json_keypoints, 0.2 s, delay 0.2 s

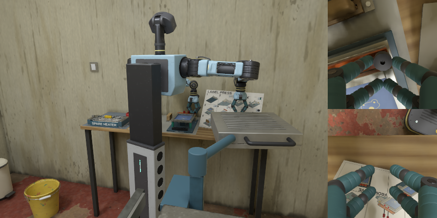R 406 -380 1030, 0 0 -100, -35 94 0, 21, tips 19 -18 131, 19 18 131, -19 18 131, -19 -18 131. L 508 19 947, 0 0 -100, 2 -100 0, 24, tips 18 20 131, 19 -20 131, -19 -6 127, -19 9 127. Base. Camera -1067 -850 1426, 78 58 -25, 59 -81 -2
{"right": {"points": [405.8, -380.7, 1150.2, 412.9, -399.2, 1030.2, 398.7, -361.3, 1030.3], "thumb": [18.5, -18.3, 130.8], "index": [18.6, 18.4, 130.8], "middle": [-18.6, 18.3, 131.1], "ring": [-18.6, -17.8, 130.7]}, "left": {"points": [507.7, 19.3, 1066.7, 508.3, -2.8, 946.7, 507.4, 41.3, 946.7], "thumb": [17.7, 20.2, 130.6], "index": [18.6, -20.1, 131.3], "middle": [-18.6, -6.2, 127.0], "ring": [-18.6, 9.1, 127.4]}, "base": [0.0, 0.0, 0.000]}

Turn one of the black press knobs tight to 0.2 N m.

{"right": {"points": [406.0, -380.9, 1150.1, 412.9, -399.3, 1030.0, 398.9, -361.7, 1030.2], "thumb": [18.2, -17.8, 130.9], "index": [18.6, 18.5, 130.7], "middle": [-18.6, 18.3, 131.2], "ring": [-18.6, -17.2, 130.9]}, "left": {"points": [517.4, 3.8, 1066.3, 539.8, -10.0, 946.2, 494.2, 17.5, 946.4], "thumb": [18.9, 24.5, 130.3], "index": [18.6, -25.1, 131.3], "middle": [-18.6, -22.8, 130.2], "ring": [-18.6, 23.1, 130.5]}, "base": [0.0, 0.2, 0.000]}
